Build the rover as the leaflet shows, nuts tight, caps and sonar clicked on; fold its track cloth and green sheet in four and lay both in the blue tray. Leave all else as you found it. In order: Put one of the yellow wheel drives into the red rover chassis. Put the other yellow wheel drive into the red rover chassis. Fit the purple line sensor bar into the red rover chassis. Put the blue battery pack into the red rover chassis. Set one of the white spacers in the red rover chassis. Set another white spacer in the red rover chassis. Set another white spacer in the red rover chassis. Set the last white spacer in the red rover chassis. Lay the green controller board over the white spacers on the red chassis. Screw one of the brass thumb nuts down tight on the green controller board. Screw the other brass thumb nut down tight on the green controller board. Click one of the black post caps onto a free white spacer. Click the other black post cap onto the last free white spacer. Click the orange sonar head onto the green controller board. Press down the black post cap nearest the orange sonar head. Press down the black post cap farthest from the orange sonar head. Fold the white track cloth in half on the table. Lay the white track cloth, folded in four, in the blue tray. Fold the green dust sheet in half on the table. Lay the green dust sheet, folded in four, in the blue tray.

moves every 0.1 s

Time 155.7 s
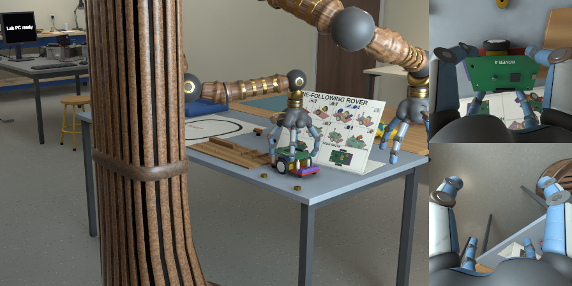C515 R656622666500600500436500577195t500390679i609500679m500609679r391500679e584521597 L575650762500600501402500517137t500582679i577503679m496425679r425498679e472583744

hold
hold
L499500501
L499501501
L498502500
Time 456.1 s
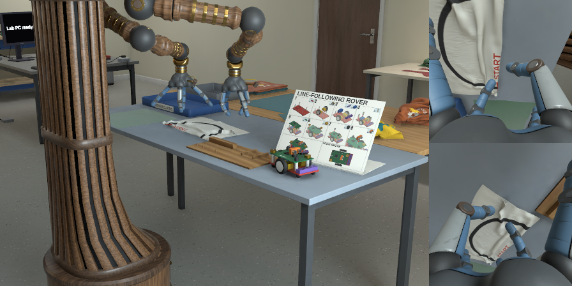C515 R523641905500600499406500465041t500469679i646500657m500530679r355500658e535526811 L457638919500600501494500400041t500531679i646500657m500470679r354500657e422544824

R512497512501508500500 L514500480500488500500
R512498512501507499500e499501509 L515500480500488499500e495495493
R512498511500507499500 L516500479500488499500e494498494
R511497510500507500500 L516500480500487500500e493501494
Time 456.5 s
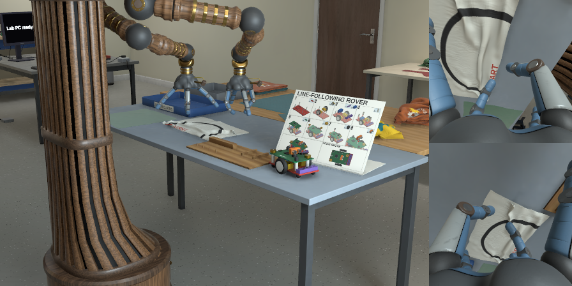C515 R529640910500600500403500476042t500469679i646500657m500530679r354500657e534526815 L465639910500600501514501401041t500531679i646500657m500469679r354500657e419542820

R510497510500508500500 L516501480499487500500e495501496
R508498509500508499500 L516502479499488499500
R506499507500507499500 L517502480500488499500e497498496
R505500506500507500500 L517503480500488500500e496502497
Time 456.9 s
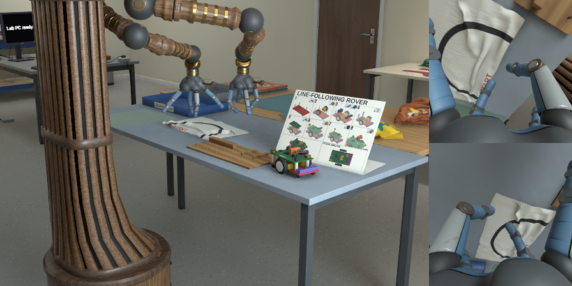C515 R533640913500600500401500487042t500469679i646500657m500530679r354500657e534527818 L473640901500600500533500406041t500531679i646500657m500469679r354500657e416541817

R504500505500507500500 L517504479500487500500
R503501505500507499500 L518504479500487499500
R500504506500508499500 L519505479500488499500
R499506507501508500500 L520505479500488499500e501501501
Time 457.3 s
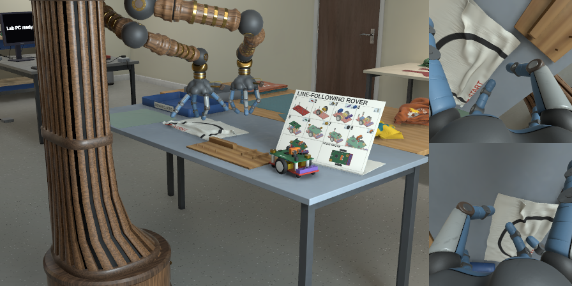C515 R534642916500600500400500500042t500469679i646500657m500530679r354500657e533529820 L482642891500600500552501414041t500531679i646500657m500469679r354500657e416540816

R499507507501507500500 L520506480500488499500e501506503
R498507505500506499500 L517505483500489500500
R497505504500505499500 L512503487500492499500
R498503502500503500500 L507502492499495499500
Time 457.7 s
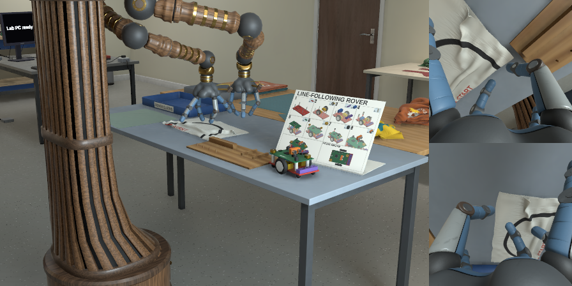C515 R534645918500600500400500508042t500469679i646500657m500530679r354500657e533532823 L489645884500600501564501423041t500531679i646500657m500469679r354500657e416541817

L502500496
R498499500
hold
hold
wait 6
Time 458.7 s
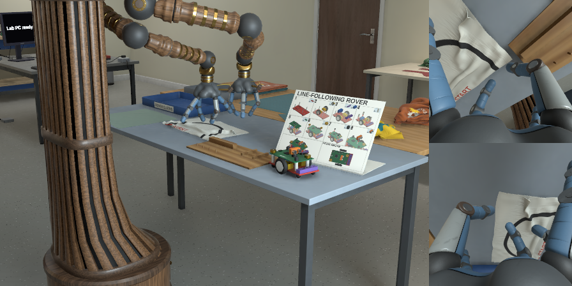C515 R534645918500600500400500508042t500469679i646500657m500530679r354500657e532532823 L489645884500600500565500424041t500531679i646500657m500469679r354500657e416541817

hold
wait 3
R499499499500502500500t500496500m500504500 L499503500
R499500497500505500500 L499507500
R499502495500508500500 L498510500
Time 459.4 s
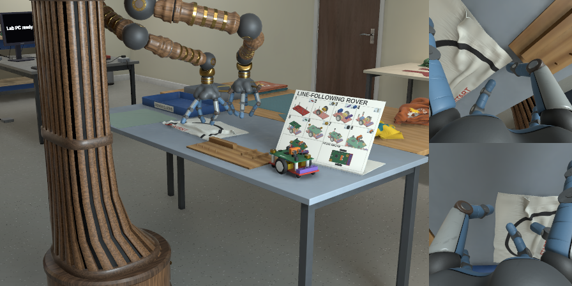C515 R534645917500600500401500514048t500466679i646500657m500534679r354500657e532533822 L489647884500600500565500424041t500531679i646500657m500469679r354500657e416542817

R499505493500509500500 L498512500
R498508493500510499500e499506497 L498514501
R498510494500510499500e499506499 L499514501
R498511496500510500500e498509499 L499514500
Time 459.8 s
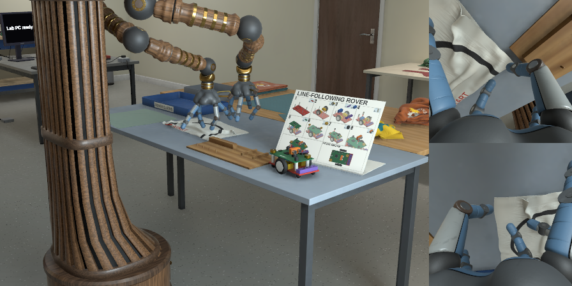C515 R534649914500600500404500529049t500465679i646500657m500534679r354500657e532535820 L489653884499600500564500424041t500531679i646500657m500469679r354500657e416545819

R498513496500510500500e497512499 L499514500
R499515496500510500500e497512499 L499514500
R498516496500510500500e497513500 L498514501
R498518497500509500500e496514501 L498514500
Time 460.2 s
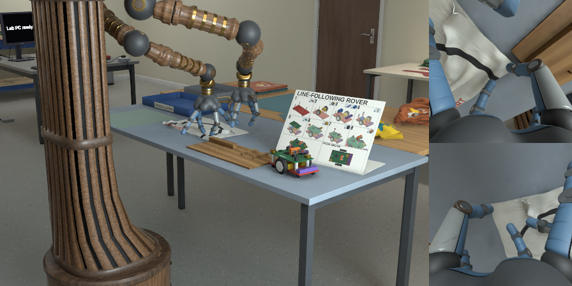C515 R534657913500600500410500544049t500465679i646500657m500534679r354500657e531540819 L489660884499600500565500424041t500531679i646500657m500469679r354500657e416549821

R498520498500507499500 L499513500
R498519499500505499500 L499510500
R498515499500503500500 L498507500
R499507499 L499503500
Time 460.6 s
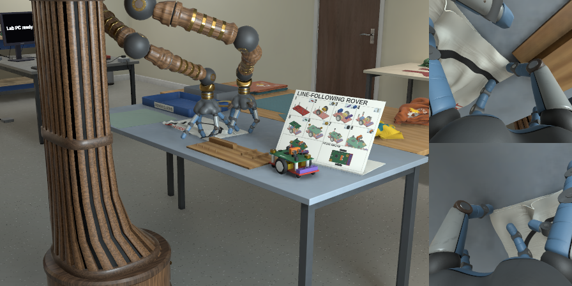C515 R534665912499600500413500550049t500465679i646500657m500534679r354500657e529545820 L489664884500600500565500424041t500530679i646500657m500469679r354500657e416552822

L499500500
hold
hold
hold
hold
Lt500501500
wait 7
L499494500t500501501
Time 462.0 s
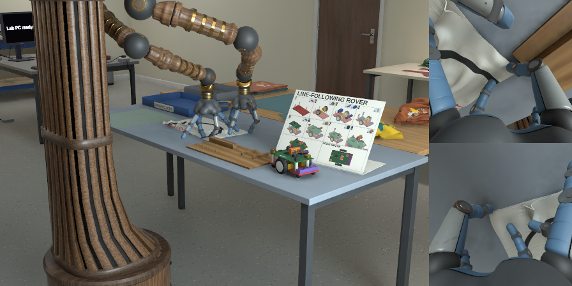C515 R534665912500600500413500549049t500465679i646500657m500534679r354500657e529546820 L489664884500600500565500424042t500531679i646500657m500469679r354500657e416552822

R498500500 L500489501
L503489503
L506494506t500499500
R499500500 L507499507
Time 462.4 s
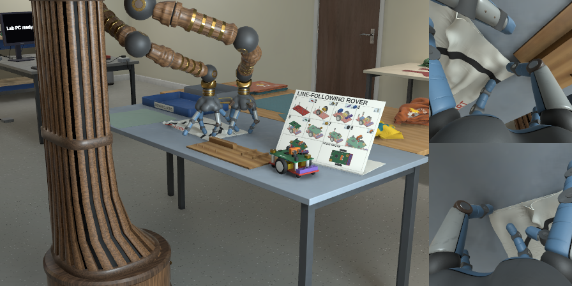C515 R533665912500600500413500550049t500465679i646500657m500534678r354500657e529546820 L491661886500600500564500424042t500531679i646500657m500469679r354500657e417550822

Rm500501501 L507503507
R499500500 L504506505e507503509
L501509502e504503506
R499501500m500502501 L500507500
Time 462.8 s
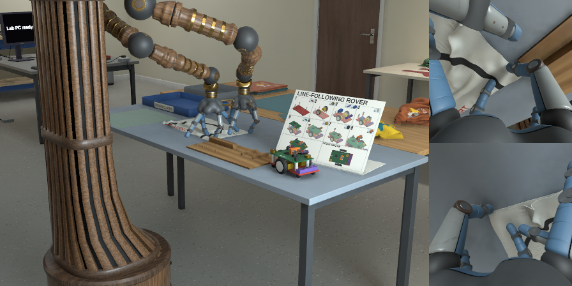C515 R534665912500600500413500549049t500465679i646500657m500534679r354500657e529546820 L493664887499600500565500424041t500531679i646500657m500469679r354500657e420551826

L499504500
hold
Lt500501500
Rm500503501
hold
Rt500502500m500499501 Lt500501500m501499500
R497501500t500505500m500496500
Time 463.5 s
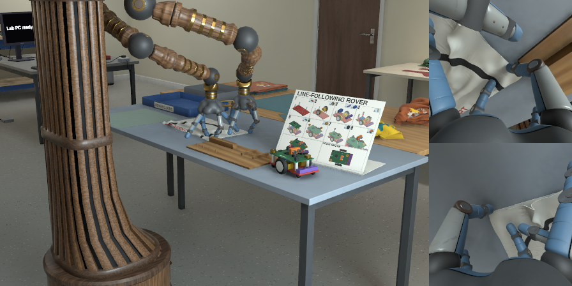C515 R533665912500600500413500550047t500466679i646500657m500533679r354500657e529546820 L493665887500600500565500424041t500530679i646500657m500470679r354500657e420552826

R496501501
R497501501t500505500m500496500
R497501501t500504500m500496500
R496501501t500504500 Lt500501501
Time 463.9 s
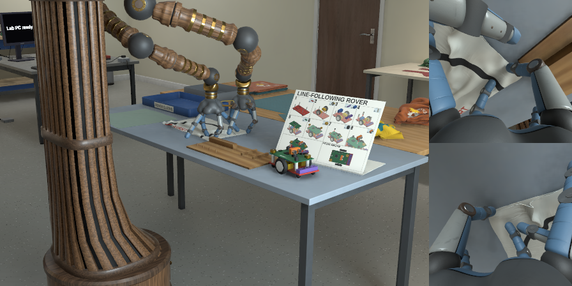C515 R533665913500600500413500550036t500473679i646500657m500528678r354500657e529546821 L493665887500600500565500424041t500530678i646500657m500469678r354500657e420552826

R496501501t500504500m500497501
R496500501t500504500m500497501
Rt500504500m500497501 Lt500502501
R497501501t500504500m500496500
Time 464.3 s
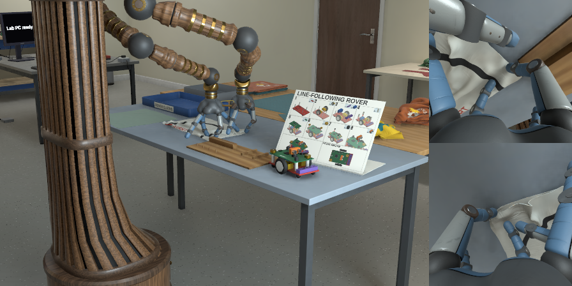C515 R532665913500600500413500550026t500478679i646500657m500523678r354500657e529546821 L493664887500600500564500424041t500530679i646500657m500469679r354500657e420552826

R497501501t500504500m500496500 Lm501499501
R497501501t500504500m500496500
R497501501t500504501m500496501
R497500501t500504501m500497501
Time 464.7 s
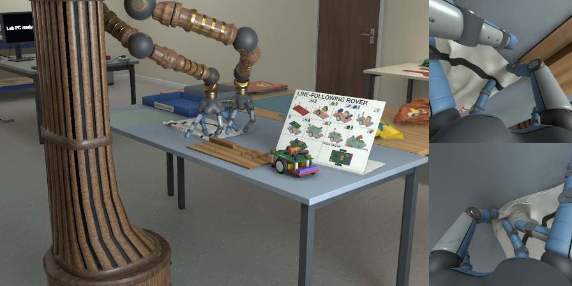C515 R531665914500600500413500550016t500483679i646500657m500518679r354500657e529546821 L493664887500600500565500424041t500530679i646500657m500469679r354500657e420552826

R497501501t500505500m500496501
R496501501t500506499m500495500
Rt500506500m500495500 Lm500499501
R498501500t500505500m500495500
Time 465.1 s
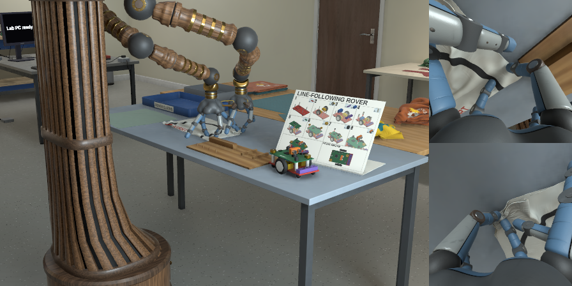C515 R530665914500600500413500549004t500489679i646500657m500513679r354500657e529546822 L493664887500600500565500424041t500531679i646500657m500470679r354500657e420552826

R498501500t500505500m500495500
Rt500506499m500495500
Rt500507500m500500499
R499502500t500511494i497500502m500486492r503500502 Lt500502500
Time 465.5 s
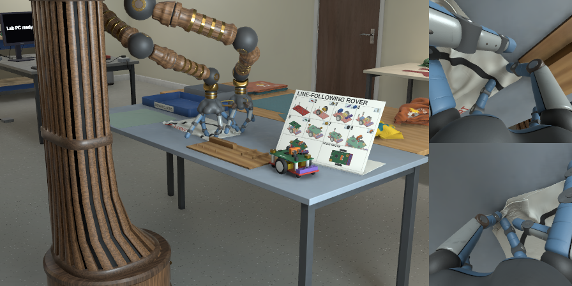C515 R530664914500600500413500550000t500493681i646500657m499513680r354500658e529546822 L493664887500600500565500424041t500531679i646500657m500470679r354500657e420552826

Rt500520487i493500506m500472482r507500506 Lm500498500
Rt500526480i492500506m501461472r508500506
Ri492500506r508500506
Ri492500506r508500506 Lt500501501
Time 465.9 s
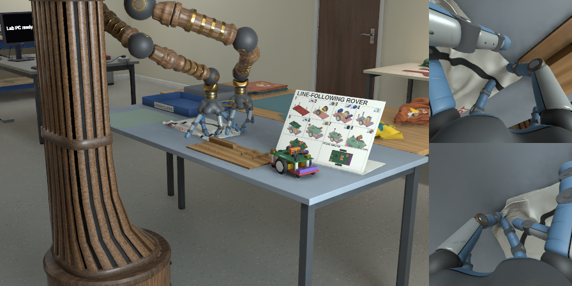C515 R530664914500600500413500550000t500493680i637500665m500511679r363500665e529546822 L493665887500600500565500424042t500531678i646500657m500469679r354500657e420552826

Ri492500505r508500505 Lt500501500m501500500
Ri492500505r508500505 Lt500497499i498500502m500505498r503500503
Ri492500505r508500505 Lt500495498i495500504m500508497r508500506
Ri492500505r508500505 Li492500506
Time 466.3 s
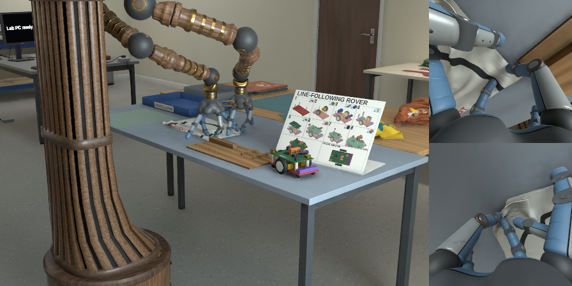C515 R530664914500600500413500550000t500493680i627500671m500510679r373500671e529546822 L493665887500600500565500424033t500528677i642500660m500475677r359500662e420552826

Ri492500504r508500504 Li492500506r508500506
Ri492500504r508500504 Li493500505m500501500r508500506
Ri493500504r507500504 Lt500501501i495500504m500499501
R499501500i495500503r505500503 Li496500503m500497501r506500504
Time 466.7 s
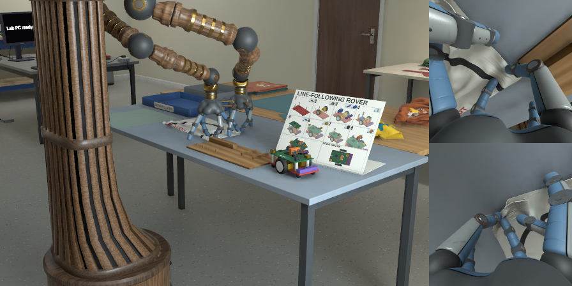C515 R530664914500600500413500550000t500493680i618500676m500510679r382500676e529546822 L493665887500600500565500424031t500527677i634500666m500476676r368500668e420552826

R499497500 Lt500502501m500497501r502500501
R500494500e501496501 Li500500501m500498501r498500499
R501492502e501495502 Li503500499m500498501r495500497
R502492503e501496503 Li504500497r493500496
